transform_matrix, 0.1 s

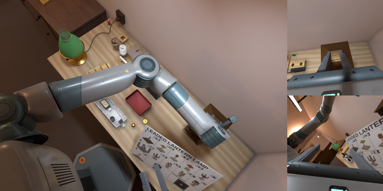R 366 -85 1093, 13 99 5, 51 -3 -86, 128. L 756 -33 1076, 57 15 -81, 26 -97 0, 36. Base. Camera 334 -28 1927, 19 29 -94, 89 -46 3
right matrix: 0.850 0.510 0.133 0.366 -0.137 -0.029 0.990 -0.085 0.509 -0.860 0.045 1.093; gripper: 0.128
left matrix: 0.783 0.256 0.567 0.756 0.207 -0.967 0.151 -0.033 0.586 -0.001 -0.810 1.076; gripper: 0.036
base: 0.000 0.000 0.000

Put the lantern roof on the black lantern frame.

right matrix: 0.850 0.511 0.133 0.366 -0.136 -0.030 0.990 -0.085 0.510 -0.859 0.044 1.093
left matrix: 0.783 0.256 0.567 0.756 0.207 -0.967 0.151 -0.034 0.587 -0.001 -0.810 1.075; gripper: 0.025
